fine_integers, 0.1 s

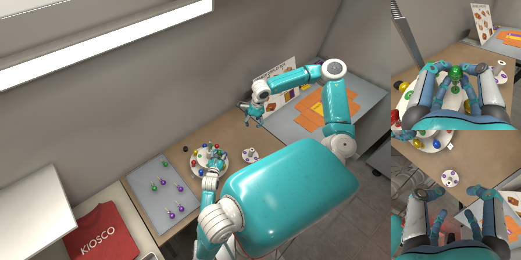R 392 -159 303, 0 0 -100, 16 -99 0, 56, tips 0 -35 123, 35 0 123, 0 34 123, -35 0 123. L 382 37 156, 71 -67 -21, -37 -61 70, 24, tips 0 19 123, 19 0 123, 0 -19 123, -19 0 123. Base. Camera -134 410 1163, 56 -26 -79, -45 -89 -3
39159,-15937,30347,-31298,-2512,13,5586,0,-3492,12322,3484,0,12292,0,3434,12294,-3469,0,12345,38213,3704,15580,19278,348,11148,2443,0,1854,12342,1925,0,12333,0,-1929,12345,-1858,0,12269,0,0,0

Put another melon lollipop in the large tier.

39164,-15916,30350,-31299,-2512,18,5643,0,-3545,12291,3534,0,12285,0,3443,12288,-3465,0,12338,38170,3691,15058,19251,369,11130,948,0,775,11857,413,0,11628,100,-417,11721,-541,0,11660,12,1,0
